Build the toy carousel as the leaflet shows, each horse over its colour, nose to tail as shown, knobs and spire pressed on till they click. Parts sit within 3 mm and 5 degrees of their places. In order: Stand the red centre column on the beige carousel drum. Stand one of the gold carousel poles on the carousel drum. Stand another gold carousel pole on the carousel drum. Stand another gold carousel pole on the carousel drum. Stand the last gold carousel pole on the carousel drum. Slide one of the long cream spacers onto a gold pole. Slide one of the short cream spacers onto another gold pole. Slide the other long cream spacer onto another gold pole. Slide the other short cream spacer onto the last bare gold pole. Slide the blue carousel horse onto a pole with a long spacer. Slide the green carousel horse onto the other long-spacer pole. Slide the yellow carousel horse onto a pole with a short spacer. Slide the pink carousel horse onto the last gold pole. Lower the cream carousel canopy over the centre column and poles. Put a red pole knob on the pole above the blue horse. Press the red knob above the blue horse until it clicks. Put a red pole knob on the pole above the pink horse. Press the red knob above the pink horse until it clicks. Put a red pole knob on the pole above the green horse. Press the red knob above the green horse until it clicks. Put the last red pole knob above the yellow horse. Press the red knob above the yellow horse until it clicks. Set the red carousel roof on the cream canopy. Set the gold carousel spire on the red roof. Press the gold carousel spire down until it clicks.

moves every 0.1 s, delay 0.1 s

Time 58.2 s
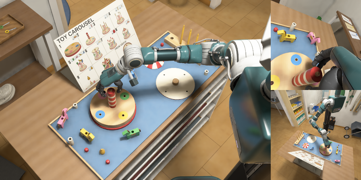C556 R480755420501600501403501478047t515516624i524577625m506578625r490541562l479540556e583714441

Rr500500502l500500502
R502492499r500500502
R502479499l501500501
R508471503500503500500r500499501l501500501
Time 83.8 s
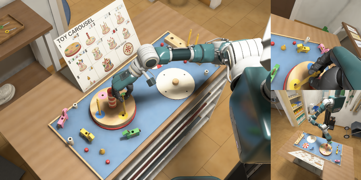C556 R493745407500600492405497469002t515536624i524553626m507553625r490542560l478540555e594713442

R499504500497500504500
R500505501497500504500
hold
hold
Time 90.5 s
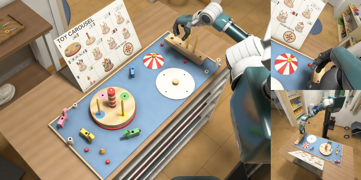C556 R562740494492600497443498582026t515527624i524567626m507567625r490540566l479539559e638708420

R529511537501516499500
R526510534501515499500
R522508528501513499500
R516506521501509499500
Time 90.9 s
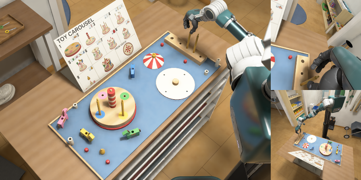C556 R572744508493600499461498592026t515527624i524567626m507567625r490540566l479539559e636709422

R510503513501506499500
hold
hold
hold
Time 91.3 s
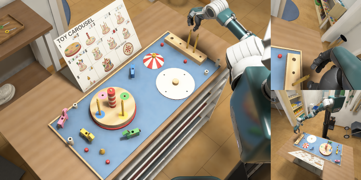C556 R576746513493600500468498595026t515527624i524567626m507567625r490540566l479539559e635709423

hold
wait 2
R497500499
hold
hold
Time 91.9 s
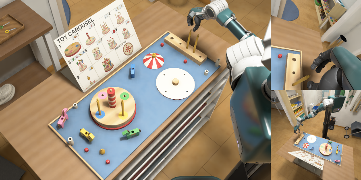C556 R576746513494600500468498595026t515527624i524567626m507567625r490540566l479539559e635709423

hold
R499508499
R500518498499501500500
R500522498
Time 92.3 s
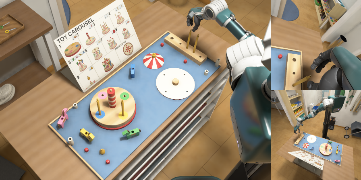C556 R575747513494600500468498595026t515527624i524567626m507567625r490540566l479539559e634710423

R499521499500500500500
R499517499
R500512499
R500506498
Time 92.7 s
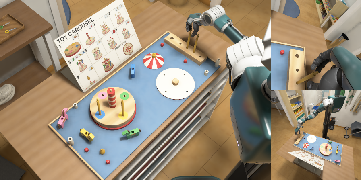C556 R575756513493600499468499595026t515527624i524567626m507567625r490540566l479539559e632712422

hold
R499500499
hold
Rt500503500i500495499m500497500
Rt500505500i500493499m500495500
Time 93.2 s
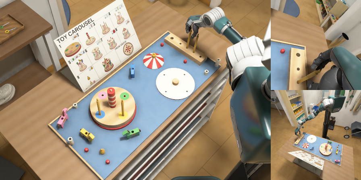C556 R576758513493600499468499595025t515527624i524567626m507567625r490540566l479539559e632713421

Rt500505500m500495500
Rt500504500i500496500m500495500
Rt500504500i500496500m500495500
Rt500504500i500496500m500495500
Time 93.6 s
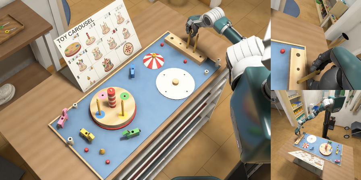C556 R576758513493600499468499595014t515532624i524560625m507561625r490540566l479539559e632713421

Rt500504500i500496500m500495500
Rt500505500i500496500m500495500
Rt500505500i500495500m500494500
Rt500501499i500498500m500499499
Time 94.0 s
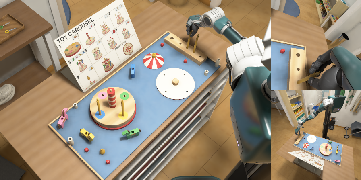C556 R576758513493600499468499595004t515536625i524556625m507555626r490540566l479539559e632713421

Rt500505498i499498499m499498498r500500499l500500499
Rt500506498i499499499r500500497l500500498
Rt500507498i499498499m500497499l501500497
Rr500500497
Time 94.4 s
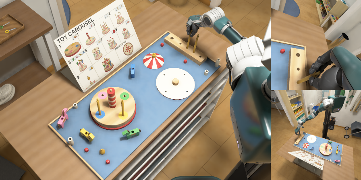C556 R576758513493600499468499595002t515537624i524555625m506554625r490540565l478540558e632713421

Rt500505499m500497499l500500498
R499497499r500501498l500501498
R499495499
R499486498
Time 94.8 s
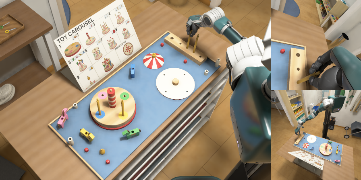C556 R576758513493600499468499595002t515537625i524555625m506554625r490540561l479540555e632713421

R497477497
R487474489500497500500r499501499
R476476479500493500500
R466483472500490500500
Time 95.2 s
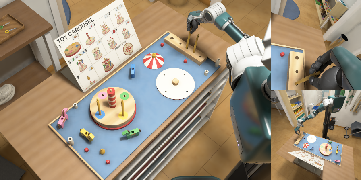C556 R574750511493600499467498594002t515537625i524555625m506554625r490541560l479541555e634711422

R461489468500489500500
R458492467499488500500
R459492467499488500500e494499508
R459492467500489500500e493500509
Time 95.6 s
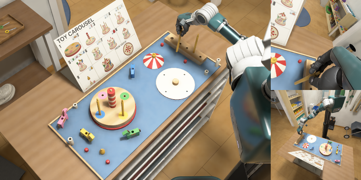C556 R558744498494600498452498588002t515537625i524555625m506554625r490541560l479541555e633712423

R459492466500489500500
R459494466500488501500
R459495466499488501500
R459496466499489500500
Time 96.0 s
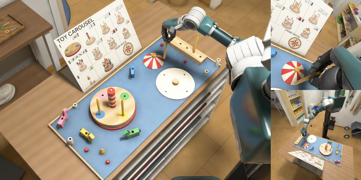C556 R541741484494600498438498578002t515537625i524555625m506554625r490541560l479541555e629712426

R459497467500489500500
R460498467500488500500
R459499466500488500500
R459501466500489501500
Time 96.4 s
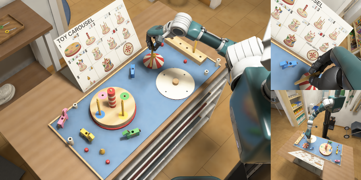C556 R522739468495600496424498565002t515537625i524555625m506554625r490541560l479541555e618714432

R460502466499489501500
R460502466499488500500
R460503466500488500500
R460503467500489501500
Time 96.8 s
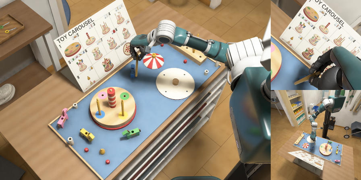C556 R506740455495600495415499553002t515537625i524555625m506554625r490541560l479541555e609715436

R460503468500489501500
R458504470500489500500
R457505473500489500500
R458505479499489501500
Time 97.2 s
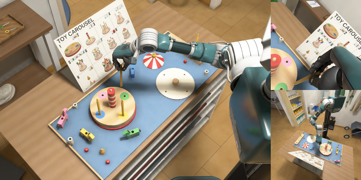C556 R488742441496600495407498537002t515537625i524555625m506554625r490541560l479541555e593716439

R462505484499490501500
R470504489500493501500
R479503493500495501500
R489501496
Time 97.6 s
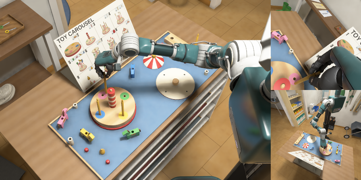C556 R471744434497600494403499524002t515537625i524555625m506554625r490541560l479541555e577716438

hold
hold
hold
hold
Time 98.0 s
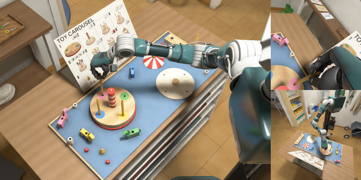C556 R468745433496600493402498522002t515537625i524555625m506554625r490541560l479541555e575716438

hold
R502500499
hold
R502499499
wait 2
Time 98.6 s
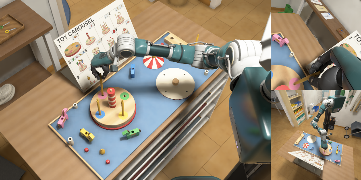C556 R469745433496600493402498522002t515537625i524555625m506554625r490541560l479541555e575716438

R501502499
R501505500
hold
hold
hold
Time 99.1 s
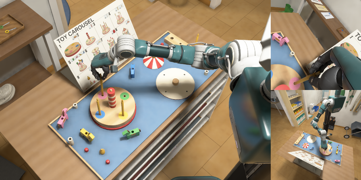C556 R469746434496600493402498522002t515537625i524555625m506554625r490541560l479541555e575717438

hold
R501500499i499497498m500498499
R501502499
R501503499
R501503499
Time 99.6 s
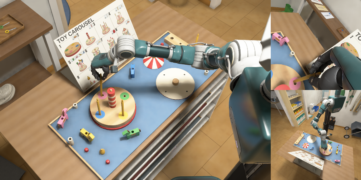C556 R469747433496600493402498522002t515537625i523555625m507554625r490541560l479541555e575717437

R501503499
R501503499
R501503499
hold
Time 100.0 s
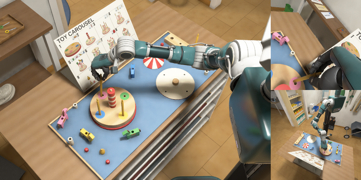C556 R469748434496600493402498522002t515537625i523555624m506554625r490541560l479541555e576717437

hold
R501499499
R501496499
R501496499
hold
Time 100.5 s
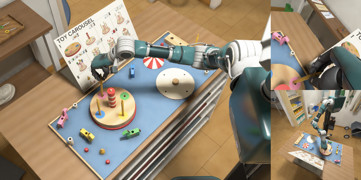C556 R468747434496600493402498522002t515537625i523555624m507554625r490541560l479541555e575717437

Rt500506498i500498500
hold
R501499498
R500499497503499498500
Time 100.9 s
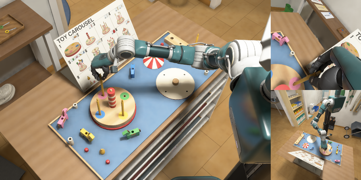C556 R469747434496600493402498522002t515538624i524555625m507554625r490541560l479541555e575717437

R499498497505499497500
R498498497505500497500
R498498497504501497500
R500498498503500498500
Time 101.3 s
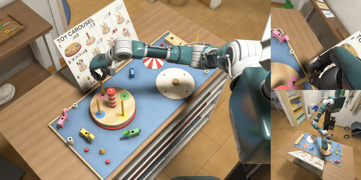C556 R468747433500600499402501521002t515538624i524555625m507554625r490541560l479541555e573716438

hold
hold
hold
R501500498499500502500
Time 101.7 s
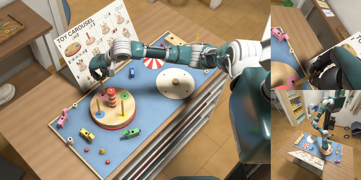C556 R468747433502600501402501521002t515538624i524555625m507554625r490541560l479541555e572716438

R501500498498500504500
R502500499498500505500
R502499499499500505500
hold
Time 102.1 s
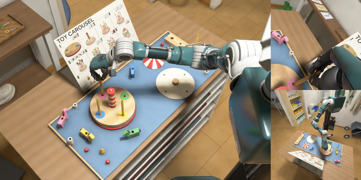C556 R468747433495600499402496521002t515538624i524555625m507554625r490541560l479541555e575717437

hold
hold
R501500499
R501501500
R501502500
